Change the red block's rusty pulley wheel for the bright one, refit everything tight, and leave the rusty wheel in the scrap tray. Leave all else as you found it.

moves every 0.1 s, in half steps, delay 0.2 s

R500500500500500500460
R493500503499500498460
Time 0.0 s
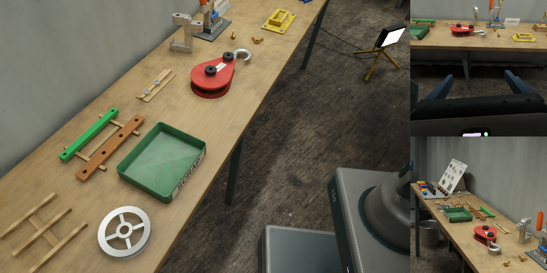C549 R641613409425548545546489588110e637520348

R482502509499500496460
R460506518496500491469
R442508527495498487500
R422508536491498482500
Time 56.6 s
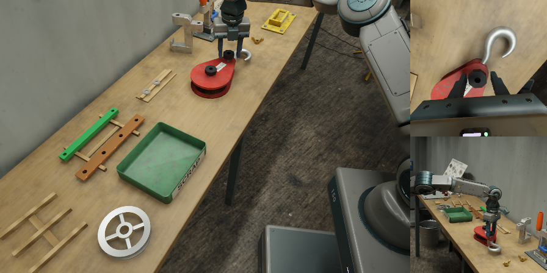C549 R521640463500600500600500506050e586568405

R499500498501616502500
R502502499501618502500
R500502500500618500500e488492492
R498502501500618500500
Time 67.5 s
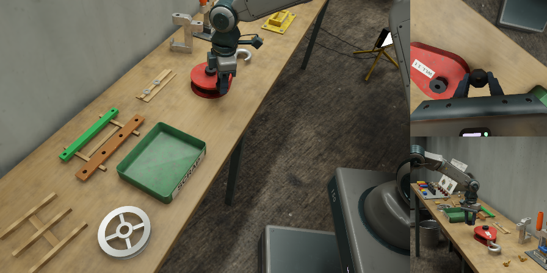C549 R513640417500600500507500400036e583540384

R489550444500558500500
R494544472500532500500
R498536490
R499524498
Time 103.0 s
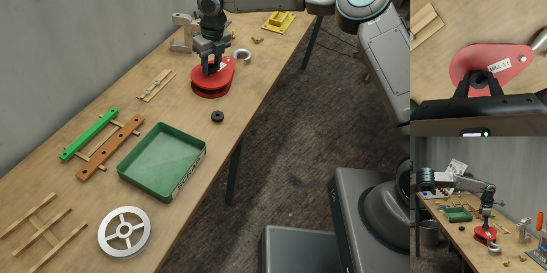C549 R505640443499600500578500563036e582565402

R499500498500490500500
hold
hold
R500492500
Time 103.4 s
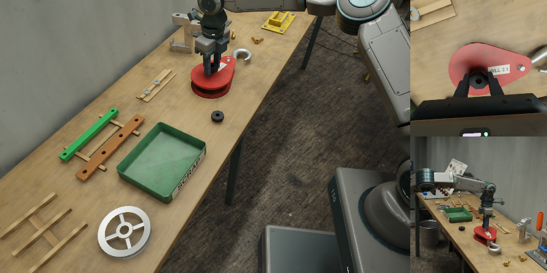C549 R506640443500600500565500576036e583566403

R499482498500504500500
R499470496500516500500
R497466493500534500500
R496472489500560500500
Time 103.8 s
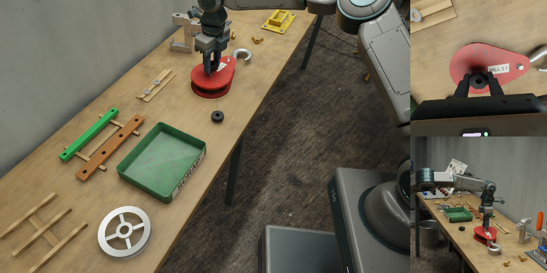C549 R506638443500600500567500574036e583565403

R492484486502582499500e492480484
R492490484503596501500
R494492483501600502500
R493490481501600502500
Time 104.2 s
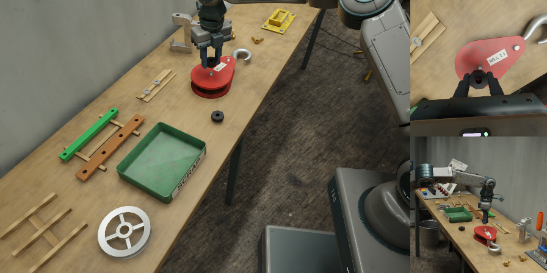C549 R504633441500600500593500537036e581561400

R493492481500600500500
R493494481500600500500
R494496483501600502500
R494498483501600502500e488480481
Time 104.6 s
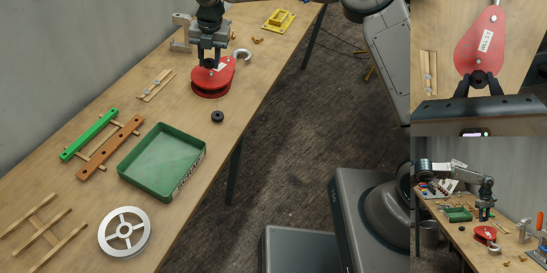C549 R503632437500600500595500468036e579556395

R494496483501600502500e488482481
R493500481500600500500e486482480
R493500481500602500500e483482477
R491504482500602500500e483484477
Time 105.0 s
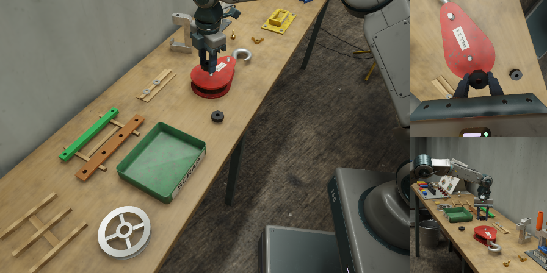C549 R502631434500600500551500414036e576551391

R494506483501600502500
R493508481501600502500
R494510483501600502500
R492510484501600502500
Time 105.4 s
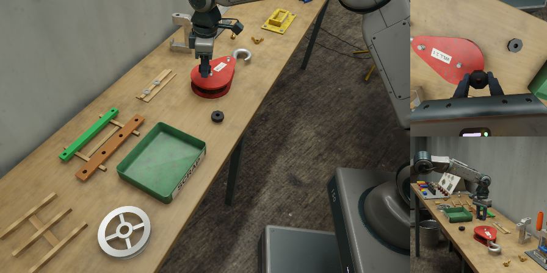C549 R500632430500600500482500402036e572548386

R493514481500600500500
R493516481500600500500
R493518481501600502500e480494480
R494520483501600502500e482496481
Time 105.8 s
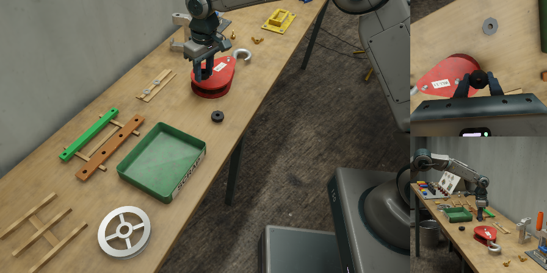C549 R499635426500600500422500437036e568545381

R494522483501602502500e478498481
R491524482501602502500
R491526482501600502500
R493526481501600502500
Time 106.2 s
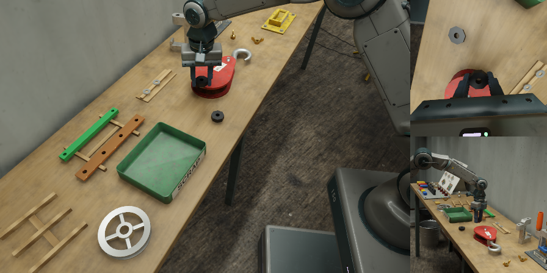C549 R498640423500600500400500503036e563544377

R494526483501600502500
R494524483501596502500
R494526483501590502500
R495532487498574501500
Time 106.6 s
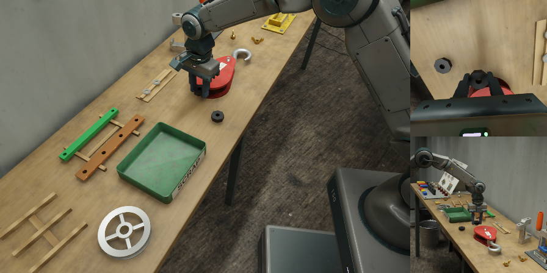C549 R496645419500600500426499568036e557544371

R495538491500554500500e482516498
R497538497500530500500e487516505
R499532498
R502520499
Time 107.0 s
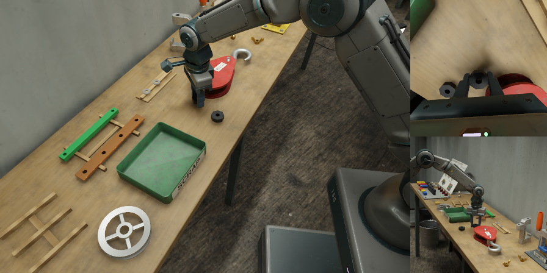C549 R495652417500600500465500594036e552546368

R500514500
hold
hold
R500506500500500500514
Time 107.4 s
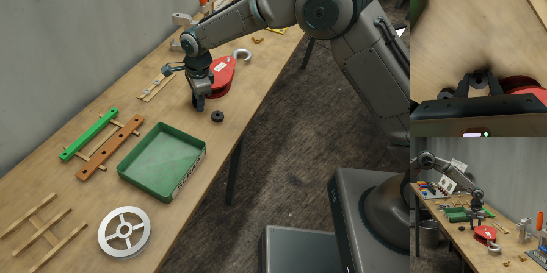C549 R495655417500600500467500595036e551548369

hold
hold
hold
hold
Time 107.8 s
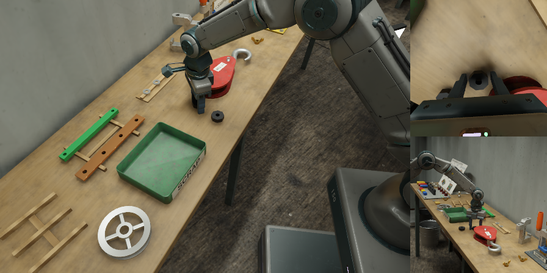C549 R495656417500600500468500595050e551548369

hold
R500492500
R500478500
R503450501499504503500
R506428504496510506500
R518426514489522517500
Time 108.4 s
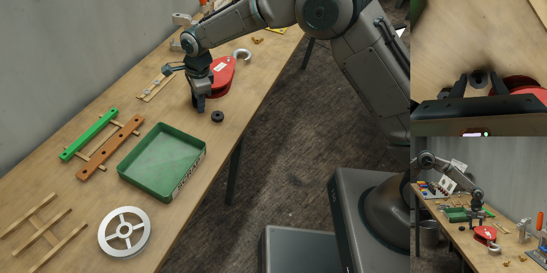C549 R495654417500600500467500595050e551547369

R528440524480534527500
R535454531473542531500
R536458533472544532500
R537462535469544531500
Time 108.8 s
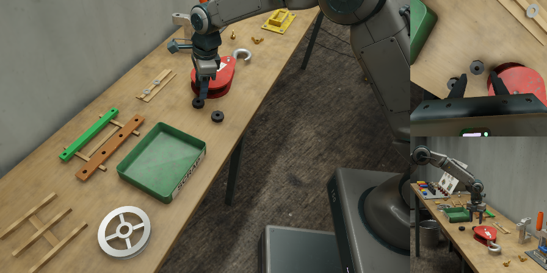C549 R498641419489599494481504598050e560540369

R539462534466544530500
R540466538465542531500
R540470536463542531500
R540476538462542529500e568510543
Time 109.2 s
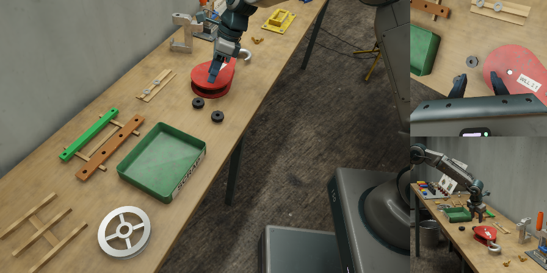C549 R506633427464591481510524597050e574537376

R541480540462540529500e565514542
R544484541462540529500
R544488541462540529500
R542492542460538530500
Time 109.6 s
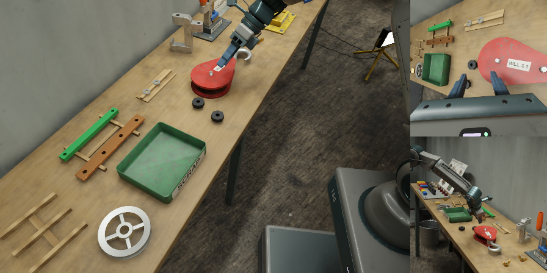C549 R514627435439575473528552581050e587539384

R542496542460538530500
R542500542458536531500
R541502540458536529500
R539506541458534529500
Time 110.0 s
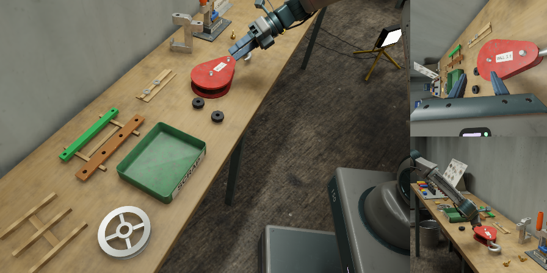C549 R522625443418552475534578553050e598543391

R539508541458530529500
R534506534463524527500
R528504528470518522500
R517502517480512514500
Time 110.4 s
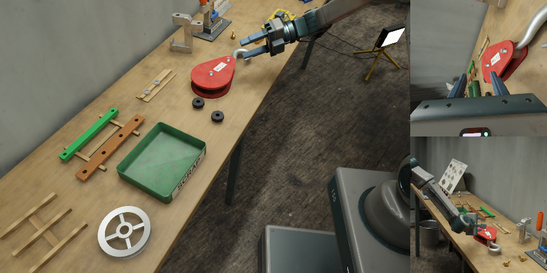C549 R530626452405528485525595519050e608551398

R510502509488506509500
hold
hold
hold
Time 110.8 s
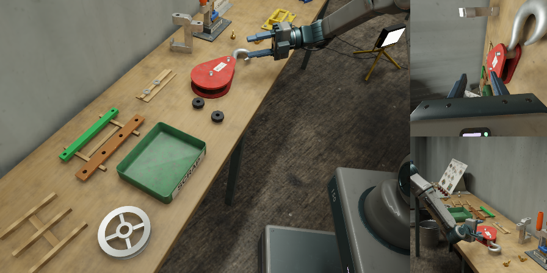C549 R535626456402515490515599502050e613556402

hold
R496508500
R491520499
R480542499500502500500
R471558498
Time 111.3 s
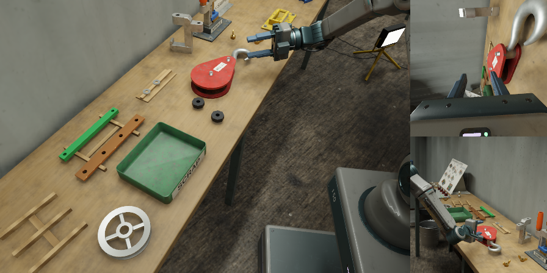C549 R534627456401514490514599501050e613557402

R465560498
R463548497
R460530496500502500500
R456518496
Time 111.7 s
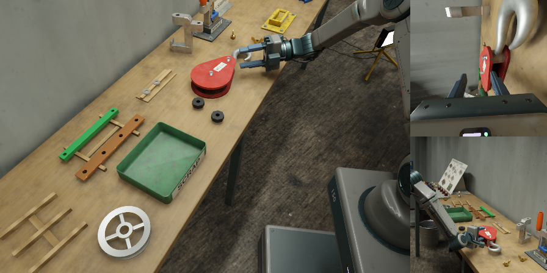C549 R528638456401514491514599501050e610564406

R454508496
R458506497
R471504496
R482502498
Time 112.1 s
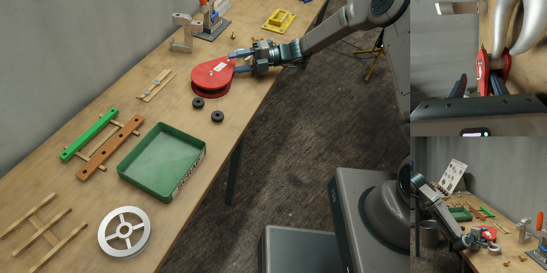C549 R520642455401514492514599501050e606568408

R492500501
hold
hold
R500500500500500500460
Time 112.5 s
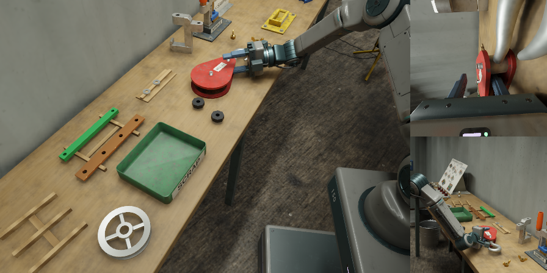C549 R516642455401514492514599501050e603569408

R500500500500500500460
R499500498500500500469
R499498498
hold
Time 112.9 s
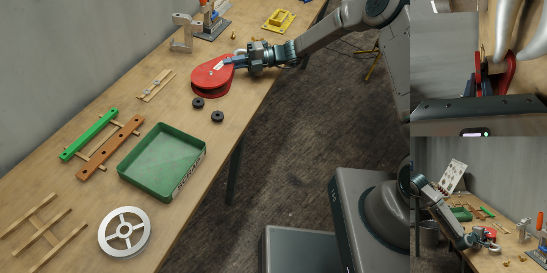C549 R516642455401514492514599501010e603569408

hold
hold
hold
hold
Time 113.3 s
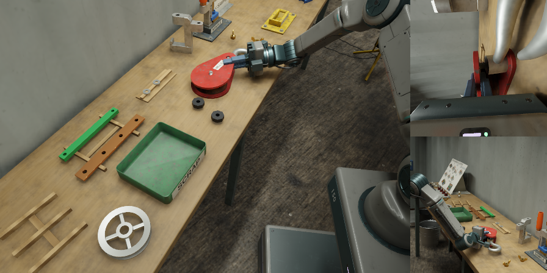C549 R516642455401514492514599501008e603569408

hold
R500498500501500502500
R500498500500500506500
R500492500500500511500
R500484500499500513500
R502466499498500511500
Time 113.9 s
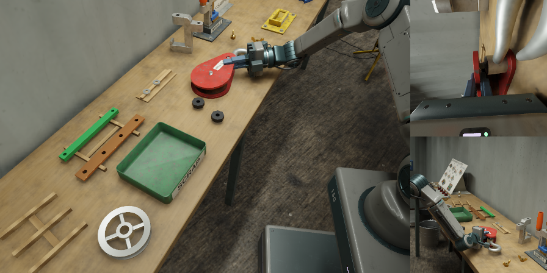C549 R516642455401512492512599501008e604569408

R500454496
R494458479501498502500
R486472458504494499500e502466484
R478488431507490495500e497462480
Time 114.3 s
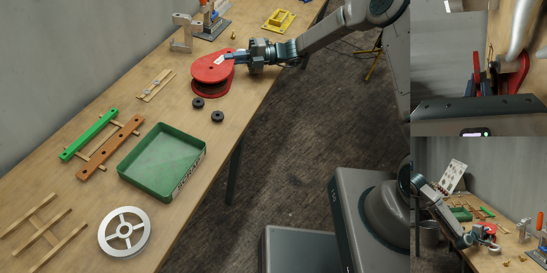C549 R516636454401507492507600501008e605568408

R473498412510488492500e489458476
R469504396512488491500e483456472
R468506394512486491500e481456473
R469506396511486489500e479460472
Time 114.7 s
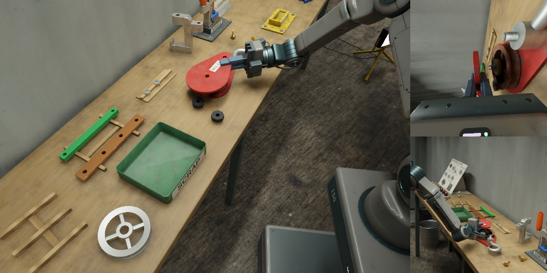C549 R512634439402513486512599508008e604560404

R469504403509486490500e477464472
R474504416508488493500e481472477
R481502434507490495500
R489502459
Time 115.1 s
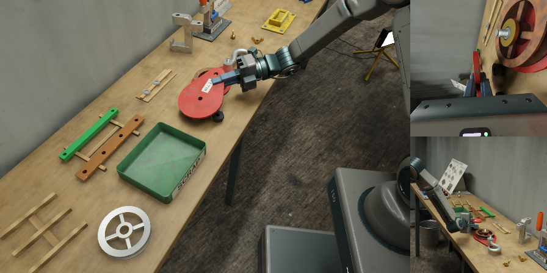C549 R505636419405522478519597517008e600551398

R493500477500498500500
R498498490500498500500
hold
hold
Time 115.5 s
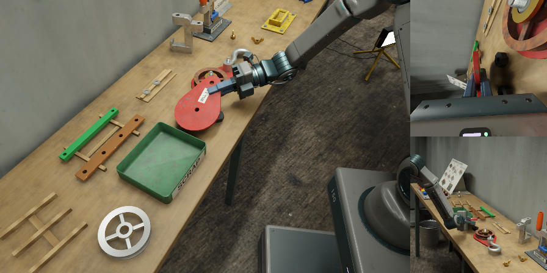C549 R503636411406525476520596521008e597548395

hold
R500504500
R500514500
R498526501
R498532501
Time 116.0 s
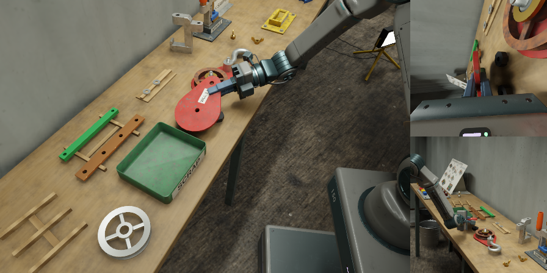C549 R503637411407526475521595521008e597548395

R500530500
R500522500
R500512500
R500506500
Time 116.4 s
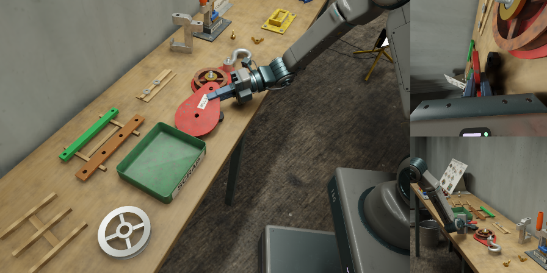C549 R503643411407526475521596521008e596553398

R502502499
hold
hold
hold
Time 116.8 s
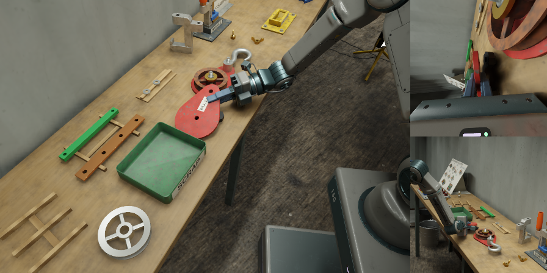C549 R503645411406525475520596521008e596555400

R499500498500498500540
R499500498500498500540
R500500500500500500540
R500500500500500500511
hold
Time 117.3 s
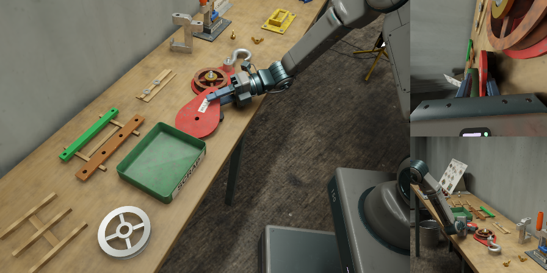C549 R503645411407525475520596521043e596555400

hold
hold
hold
R510498503
R521494505
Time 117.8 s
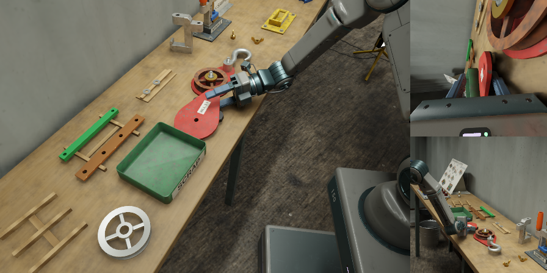C549 R503645411407525475520596521054e596555400

R543488512
R560480516
R562468517
R552456512501500497500
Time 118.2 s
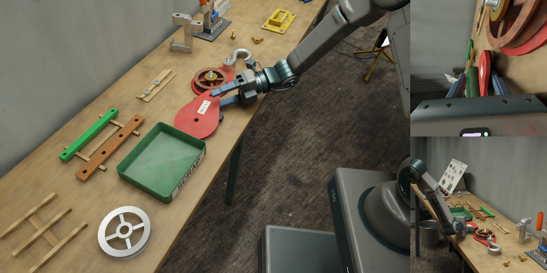C549 R509643412406525475520596521054e598554399

R534452511505498492500
R521452509510494486500
R507468512517488472500
R499486515525486458500
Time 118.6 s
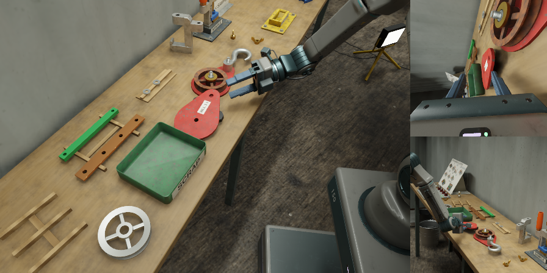C549 R518635415408529475523594523054e603546394

R494500519528482451500
R494506524529480448500
R492512529529480448500
R488514530529482448500
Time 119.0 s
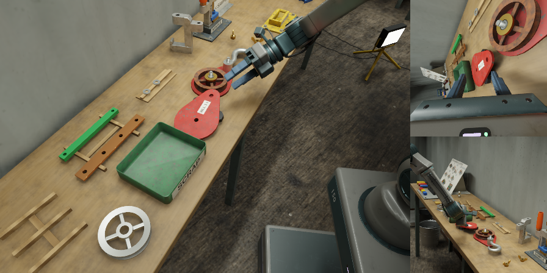C549 R518632418423558473545579542054e596536383

R483514539534484455500
R475512548543488467500
R471510552550498490500
R467504549556504511500e511486485
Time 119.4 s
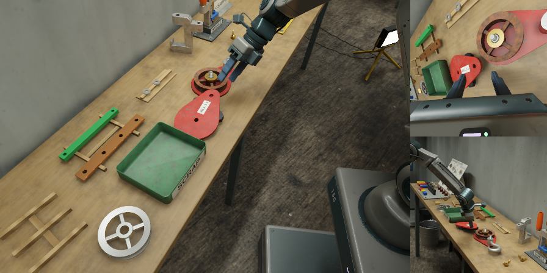C549 R515635426450585481560549563054e583534376

R472502545558508523500e541486501
R476500539557510525500
R485502527546510519500
R494504519532508511500
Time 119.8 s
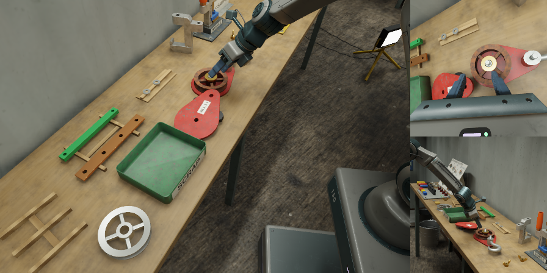C549 R509636435445582515559526576054e583532374

R497504514525506510500
R495500515525504510500
R496494517528504511500e590574575
R490494514530504512500e561572560
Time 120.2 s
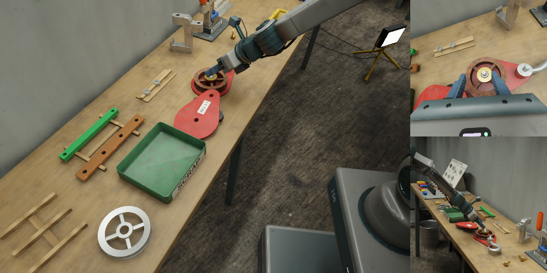C549 R507637439439571536561513578054e600537385

R490496512527504509500e541560546
R495498510519504506500e522544530
R498498505510502505500e510522515
R497500499
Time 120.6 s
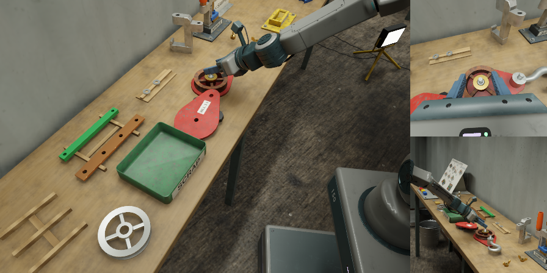C549 R506635442436558551563502577054e614550398

hold
hold
R498506501
R497514503
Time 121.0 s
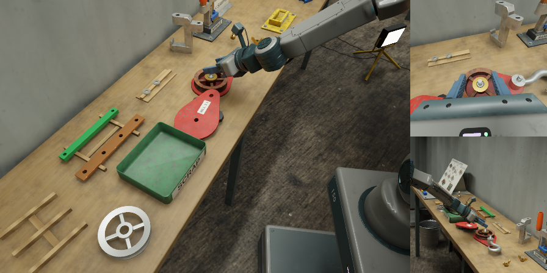C549 R505635443436556553564501577054e615553400

R496528506
R494538507501500497500
R495540504
R496534501
